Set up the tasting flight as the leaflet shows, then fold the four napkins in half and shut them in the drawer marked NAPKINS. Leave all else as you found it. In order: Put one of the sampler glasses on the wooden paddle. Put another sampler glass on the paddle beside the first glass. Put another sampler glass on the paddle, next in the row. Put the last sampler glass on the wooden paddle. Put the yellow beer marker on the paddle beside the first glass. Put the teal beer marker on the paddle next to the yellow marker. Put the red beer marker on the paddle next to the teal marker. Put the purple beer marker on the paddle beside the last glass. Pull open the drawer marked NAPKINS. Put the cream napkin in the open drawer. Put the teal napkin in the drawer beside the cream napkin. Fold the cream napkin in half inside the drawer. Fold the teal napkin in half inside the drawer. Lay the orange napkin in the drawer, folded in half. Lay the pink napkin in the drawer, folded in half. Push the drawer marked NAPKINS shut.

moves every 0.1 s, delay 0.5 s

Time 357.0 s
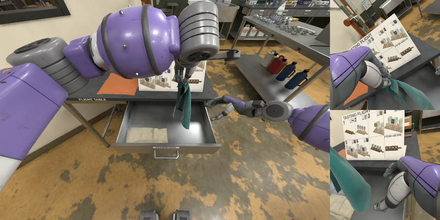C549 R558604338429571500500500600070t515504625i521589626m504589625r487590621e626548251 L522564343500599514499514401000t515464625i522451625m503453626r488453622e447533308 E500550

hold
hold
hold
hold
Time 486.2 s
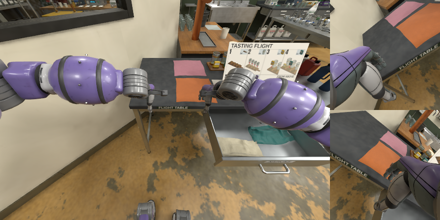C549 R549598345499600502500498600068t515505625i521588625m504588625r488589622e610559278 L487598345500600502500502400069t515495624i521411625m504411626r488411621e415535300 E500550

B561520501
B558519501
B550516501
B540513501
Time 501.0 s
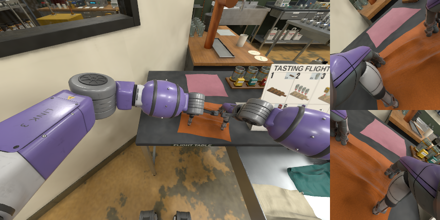C549 R576619337500600501517499599084t515498625i521598626m504595625r487596621e622558256 L536620345500600502483502401094t515509623i521401625m504399625r487400622e460550307 E500550

R500501502 L500500501
Rt500501500
Rm500501500 L500501502t500497500
Lm500499500
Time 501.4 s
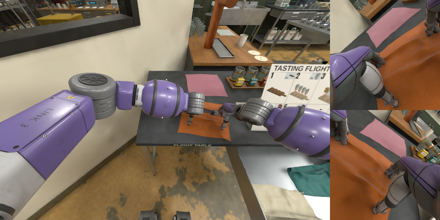C549 R576619337500600501517499599084t515498625i521600626m504594625r487594621e622558256 L536620345500600502483502401092t515508624i521401625m504401625r487400622e460550307 E500550

R500501501 L501501501
hold
L501500501t501498501
R501501502i501503499 Lm500499500
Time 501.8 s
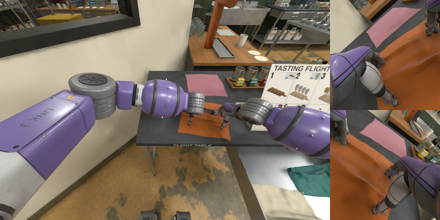C549 R576619338500600501517499599083t515498624i520598626m504593625r487592621e621558256 L536619345500600502483502401089t515506625i521401625m504402625r487400622e460550307 E500550

L500500502
Rt500501500
R500501501
hold
R500500501 L501500501
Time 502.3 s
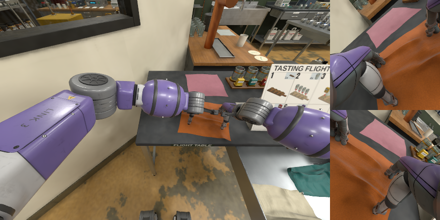C549 R576619338500600501517499599083t515497624i520598627m504594625r487592621e621558257 L536619346500600502483502401089t515505625i521401625m504401625r487400622e460550307 E500550

R500499502 L501499502t500499500
Re500496503 L501498502
R500498502 L500498502t500501500
R501497502t500496500i500503499m500506500r500507500 L500497502
R501497502 L500497502499500500500
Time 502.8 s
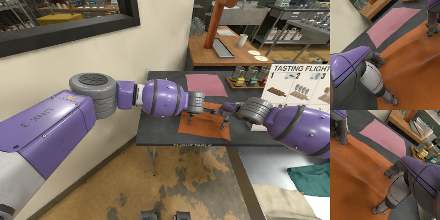C549 R576619338500600502517498599083t515497624i521597627m504594625r487592621e621558257 L536619346500600502483502401089t515505625i521401625m504401625r487400622e460550307 E500550

R500497502m500504500r500506500 L500497502
Rm500501500
hold
hold
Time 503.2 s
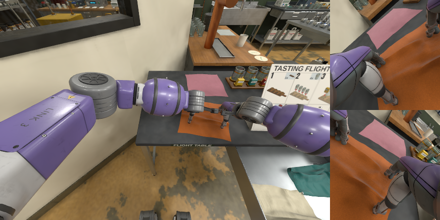C549 R576619339500600501517499599083t515498624i521597627m504594625r487592621e621557257 L536619347500600502483502401089t515505625i521401625m504401625r487400622e461550306 E500550

R500501501 L500501501
R501501503 L500502502
R501502504499501500500 L501503502500501500500
R500502503 L501504501
R500503502 L500504500
R500503501 L499503500
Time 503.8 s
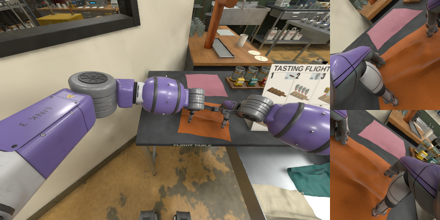C549 R577618340500600501517499599089t515494624i521597627m504599625r487599621e621557258 L537618347500600501483501401089t515505625i521401625m504401625r487400622e461550307 E500550

R500503500 L500502500
R500503499 L500503500
Ri500504498
Ri500504498
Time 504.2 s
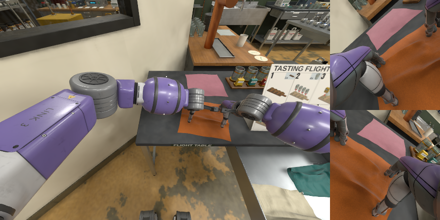C549 R577619341500600500517500598089t515494624i521597627m504599625r487599621e621558259 L537619348500600501482501402089t515505625i521401625m504401625r487400622e461550306 E500550

Ri500505497 Lt500501499
hold
Ri501507496 Lt500499499i500503500m500504500r500501500
Ri500501499 Lt500494500i500505500m500506500r500504500
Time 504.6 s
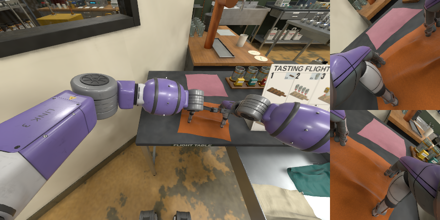C549 R577619341500600501517499598089t515494624i521597627m504599625r487599621e620558259 L537620348500600501482501402090t515505625i521401625m504400625r487400622e461551306 E500550

Ri500498501 Lt500493501i500505500
Ri500496502 Lt500493501i500505500m500506501r500504500
Rt500501500 Lt500493501i500505500m500506501r500504500
Lt500494500i500505500m500506501
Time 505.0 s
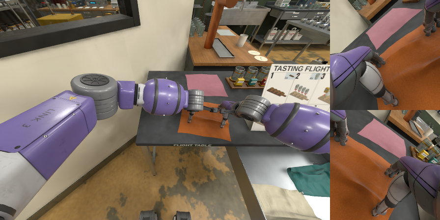C549 R577619341500600501517499598091t515494624i521600625m504599625r487599621e620558259 L537620348500600501482501402090t515506624i521401625m504400625r487400622e461551306 E500550

Li500505500r500504500
Lt500495500i500505500m500505500r500504500
Rm499500501 Lt500494500i500505500r500504500
Rt501501501 Li500505500m500505500r500504500
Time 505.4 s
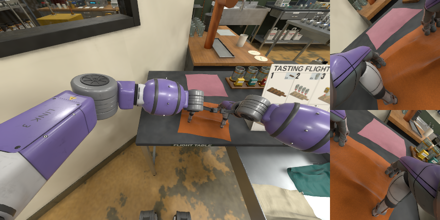C549 R577619341500600501517499598091t515494624i521600625m504599625r487599621e620558259 L537620348500600501482501402080t515502624i521407625m504404625r487405622e461551306 E500550

Lt500494500i500505500m500505500r500504500
Lt500494500i500505500m500505500r500504500
Lt500494500i500505500m500505500r500504500
R501502500 Lt500494500i500505500m500505500r500505500
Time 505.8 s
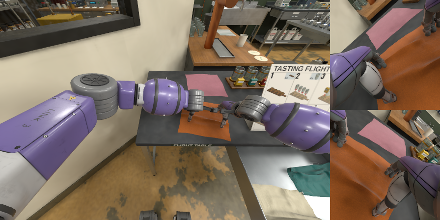C549 R577619341500600501517499598090t515494624i521599625m504599625r487599621e620558259 L537620348500600501482501402073t515498624i521414625m504406625r487410622e461551306 E500550

Rt501500499 Lt500494500i500505500m500505500r500505500
Lt500494500i500505500m500505500r500505500
Lt500494500i500505500m500505500r500505500
Rt500499500 Li500505500m500505500r500505500
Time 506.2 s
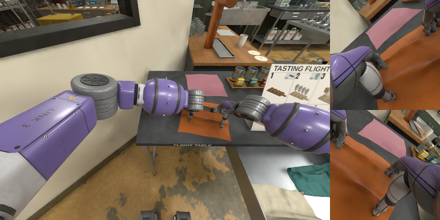C549 R577619341500600501517499598090t515495625i521599625m504599626r487599621e621558259 L537620348500600501482501402066t515495624i521418625m504409625r487414622e461551306 E500550

Rm500501499 Lt501494500i500506500m500505500r500506500
Lm500505500r500506500
Lt501495500m500505500r500506500
Rt499500500 Lt500495500i500502499m500505500r500506500
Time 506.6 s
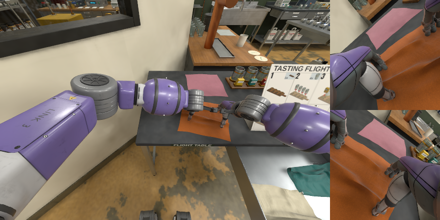C549 R577619341500600501517499599089t516495624i521599625m504599626r487599621e621558259 L537620348500600501482501402057t514491624i521421626m504415625r487420622e461551306 E500550

Lm500505500r500506500
Lt500495500m500505500r500506500
Rm500500501 Lt500495500m500505500r500506500
Lt500494500i500499500m500505500r500506500
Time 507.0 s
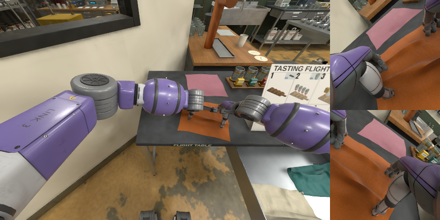C549 R577619341500600501517499598090t516494624i521599625m504599625r487599621e621558259 L537619348500600501482501402051t515487624i521423626m504420625r487426622e461551306 E500550

Lm500505500r500506500
Lt500494500m500505500r500506499
Rm499500500 Lt500493500m500505500r500506499
Lm500506500r500506500
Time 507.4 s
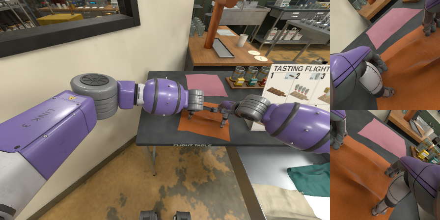C549 R577620341500600501517499598090t516495625i521599625m504600625r487599621e620558259 L537619348500600501482501402045t515485624i521425625m504425625r487435622e461551306 E500550

Lt501493500m500506500r500505500
Lt501497499m500506499r500505500
Lm500506499r500506500
Lm500506499r500505500
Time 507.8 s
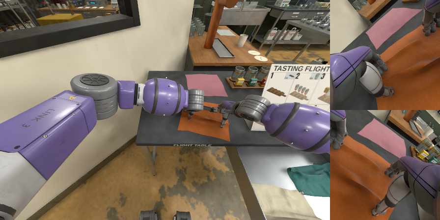C549 R577619341500600501517499598090t515494625i521599625m504599625r487599621e620558259 L537619348500600501482501402042t514484625i521424625m504429626r487441622e461551307 E500550

Rt499499499 Lt500499500m500505500
Lm500505500
Lm500505500
Lt500497500m500501500r500496500
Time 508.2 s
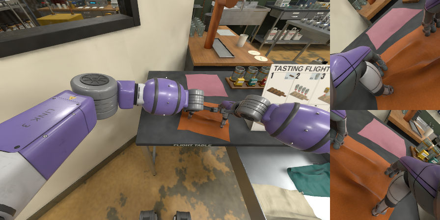C549 R577619341500600501517499598090t515494625i521599625m504599625r487599621e621558259 L537619348500600501482501402037t515481625i521424625m504435626r487449622e461551306 E500550

Rt500501501 Lt501492499i500503500m500501499r500484500
Lt501487499i500505500m500503499r500485500
Lt501486498i500506500m500504499
Rt501500500 Lt501486498i500505499r500497500
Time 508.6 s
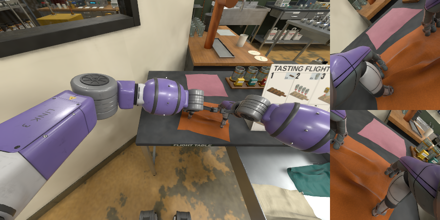C549 R577619341500600501517499598090t515494624i521599625m504599625r487599621e620558259 L537619348500600501482501402036t515482624i521424625m504438626r487453622e461551306 E500550

Lt501488498i500505499m500504499r500502500
Lr500503500
Li499504500m500503500r500503500
Lt500498500i499504500m500502500r500503500
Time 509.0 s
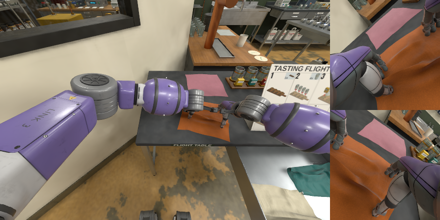C549 R577619341500600501517499598090t514494624i521599625m504600625r487599621e621558259 L537620348500600501482501402029t514478624i521428625m504441625r487439622e461551307 E500550

Rt501501500 Lt500498500i499505500m500502500
Rm500501501 Lt500497500m500503500r500503500
Li500505499
Lt500497499i500506499m500503500r500503500
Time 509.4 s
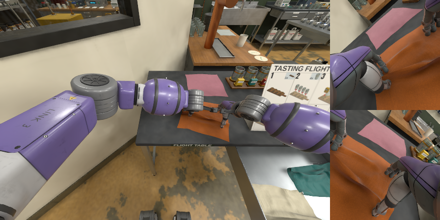C549 R577619341500600501517499599091t515494624i521599625m504599625r487599621e621558259 L537620348500600501482501402011t516465622i521431624m504445624r487440622e461551306 E500550

Lt500497499i500506499m500503500
Lr500502500
Rt499500500 Lr500502500
Rm499501500 Lt500497500i500503500
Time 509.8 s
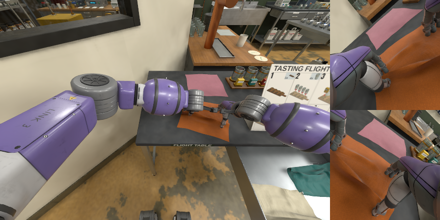C549 R577619341500600501517499599090t515494624i521599625m504599625r487599621e621558259 L537620348500600501482501402007t516463622i521433625m504448624r487443622e461551306 E500550

Lm500503500
Lm500503499r500501500
Lt500496499i500503499m500504499r500502500
Li500503499r500503500
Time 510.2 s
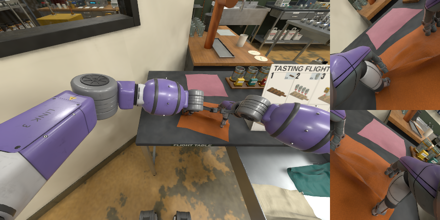C549 R577619341500600501517499598090t515495624i521599625m504599626r487599621e621558259 L537620348500600501482501402001t516461622i521439624m504450624r487446622e461551306 E500550

Rm499501500 Lt500496499m501504499
hold
hold
Lt500495499i500502500
Rt500499500
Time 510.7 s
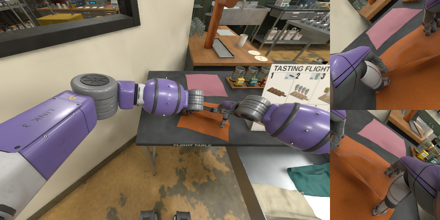C549 R577619341500600501517499598090t515495624i521599625m504599626r487599621e621558259 L537620348500600501482501402000t516460622i521440624m504451625r487448622e461551306 E500550

Lm500505498
Lt499495498r500501500
R501501500 Li500502499
Rt501500500 Lt499494498m500505498
Lr500501500
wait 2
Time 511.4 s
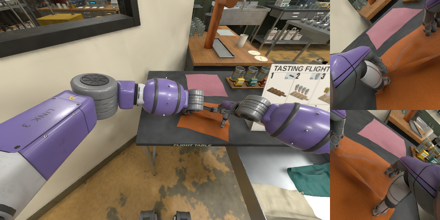C549 R577619341500600501517499598090t515494624i521599625m504599625r487599621e621558259 L537619348500600501482501402000t517459623i521442624m504451625r487450622e461551306 E500550

hold
Rm499501499
hold
hold
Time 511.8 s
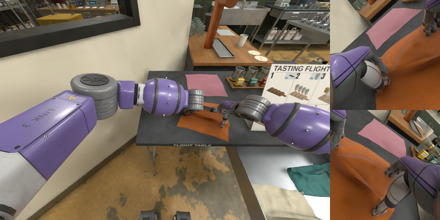C549 R577619341500600501517499599091t515494624i521599625m504600625r487599621e621558259 L537619348500600501482501402000t516459623i521442624m503452625r487451622e461551306 E500550

Rt499500500
Rt499498500i500502500m500502501r500503500
Rt499497500i500503500m500503501
Rt499497499
Rt500499500m501504500
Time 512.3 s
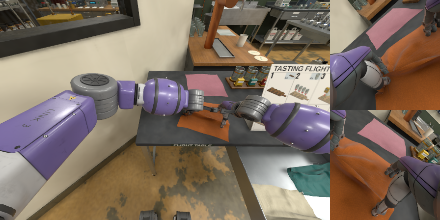C549 R577620341500600501517499598091t516494624i521599625m503600624r487599621e621558259 L537619348500600501482501402000t516459623i521442624m503452625r487452622e461551306 E500550

R500501501
hold
hold
Rt500503500i500497500m500498500r500497500
Rt500505500i500495500m500495500r500494500
